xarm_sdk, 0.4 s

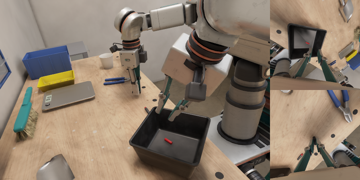R 526 -87 34, 0 0 -100, -64 -77 0, 11. L 545 214 138, 17 -42 -89, 62 -65 43, 22. Camera 708 533 404, -23 -84 -50, -94 33 -11
right.set_servo_cartesian([526.1, -87.3, 34.1, 179.8, 0.1, -40.0])
right.set_gripper_position(64)
left.set_servo_cartesian([544.6, 214.3, 138.2, 154.3, 8.9, 39.3])
left.set_gripper_position(132)

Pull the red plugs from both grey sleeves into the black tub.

right.set_servo_cartesian([526.2, -87.3, 30.6, 179.8, 0.1, -40.0])
right.set_gripper_position(0)
left.set_servo_cartesian([545.2, 214.7, 139.5, 154.4, 8.9, 39.3])
